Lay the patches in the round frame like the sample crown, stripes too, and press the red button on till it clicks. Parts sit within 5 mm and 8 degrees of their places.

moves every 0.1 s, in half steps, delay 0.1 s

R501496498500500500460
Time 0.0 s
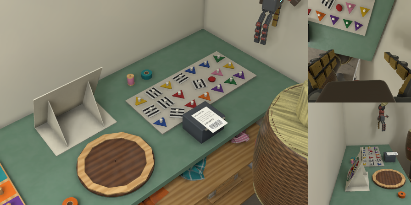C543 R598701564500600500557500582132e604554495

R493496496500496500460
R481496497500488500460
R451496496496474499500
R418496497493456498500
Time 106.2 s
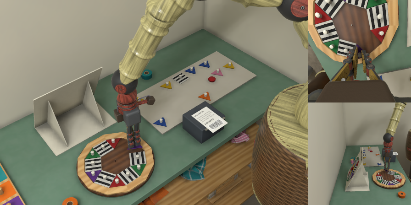C543 R465747471500600500456500590011e522590458

R502498499
hold
R502498501
R505498503
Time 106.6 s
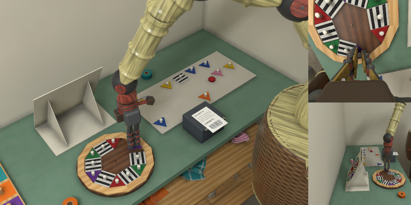C543 R465747471500600500456500590011e522590458

hold
hold
hold
R502504499
R502514501
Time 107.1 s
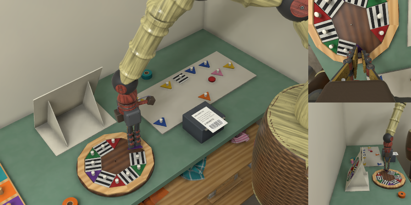C543 R465747471500600500456500590011e522591458

R502520501
R502518501
R508510500501500502500
R512502499501500502513
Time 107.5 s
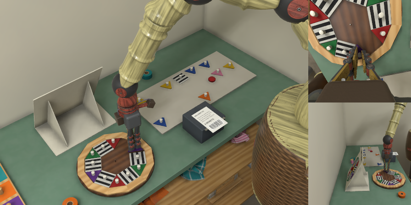C543 R465752471500600500456500590011e520594459

R510498497
hold
hold
R502496501
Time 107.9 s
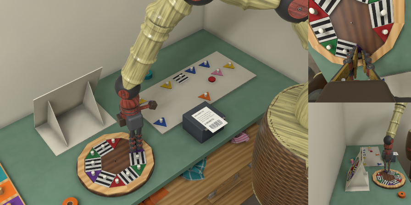C543 R466752471500600500456500590017e521593458

hold
hold
hold
hold
R502486499
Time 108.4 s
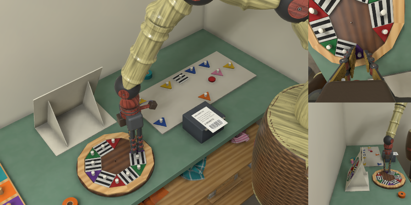C543 R467752471500600500456500590024e521593459

R502474501
R507462511500502500500
R515458527
R527460555500506500500
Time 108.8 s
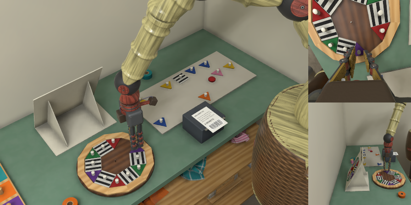C543 R468746473500600500456500590024e524588459

R538468583500510500500
R548482605500512500500
R553492616500514500500
R557498622499514498500
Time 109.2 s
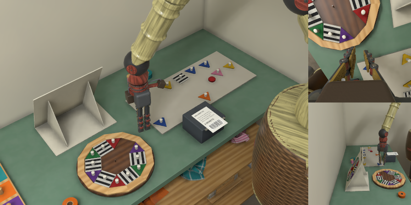C543 R476742494499600500464500593024e530585472

R555496622502514499500
R554496620502512499500
R556498620502512499500
R557498622502514499500
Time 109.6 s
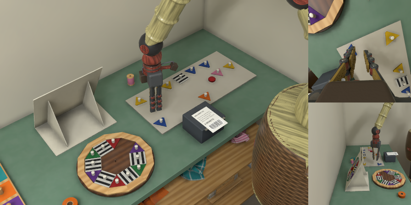C543 R488742519500600499473501596024e538586486

R557498622502514499500
R555496622502514499500
R555498622502514499500
R555504622502514499500
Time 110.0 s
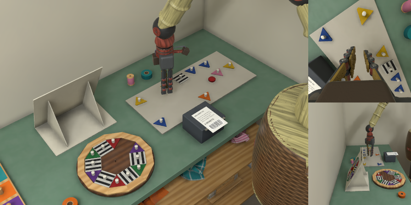C543 R500742548500600499484501599024e546589501

R556510618502514499500
R550514611504512499500
R542516597504510499500
R529514565502508499500
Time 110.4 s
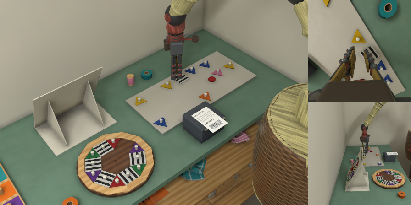C543 R510745568500600499492501600024e552597513

R516506537
R507500513
hold
hold
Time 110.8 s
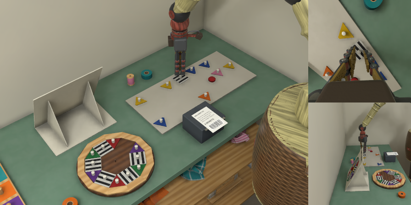C543 R512747573500600500494500600024e554599516

hold
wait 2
R499496496
hold
hold
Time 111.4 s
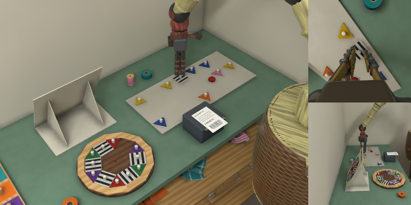C543 R512747573500600500494500600024e553599516

hold
R501504496
R501514496
R501526496
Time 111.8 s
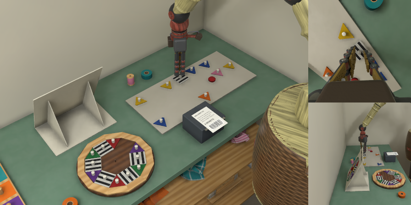C543 R512748573500600500494500600024e553600516

R499528498500502500483
R501518498
R501506498
hold
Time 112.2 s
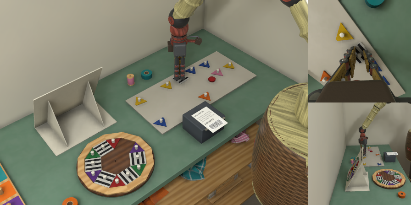C543 R511753573500600500495500600018e552604517

hold
hold
hold
hold
